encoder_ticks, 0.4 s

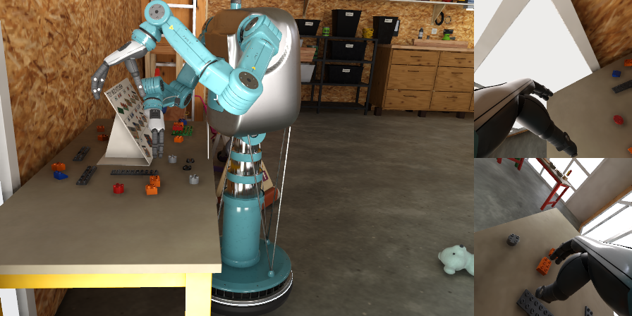R joints 37 -3 -56 91 36 -75 -20, 370 132 817, 0 -1 -100, 15 99 -1, 63, tips 15 8 124, 21 86 126, 4 87 125. L joints 48 50 -17 119 47 -101 36, 501 328 1041, 0 0 -100, -100 -8 0, 96, tips 15 12 123, 21 -106 124, 4 -106 125. Torso joints 302. Base. Camera 588 1435 1223, -34 -89 -31, -94 34 5
2468,2018,1410,3086,2460,1196,1826,63,15,8,124,21,86,126,4,87,125,2591,2618,1858,3405,2581,895,2458,96,15,12,123,21,-106,124,4,-106,125,302,0,0,2048

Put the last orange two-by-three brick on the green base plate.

2594,1945,1267,2833,2569,1390,1833,64,15,8,124,21,86,125,4,87,125,2591,2617,1858,3406,2582,895,2458,96,15,12,123,21,-106,124,4,-106,125,302,0,0,2048
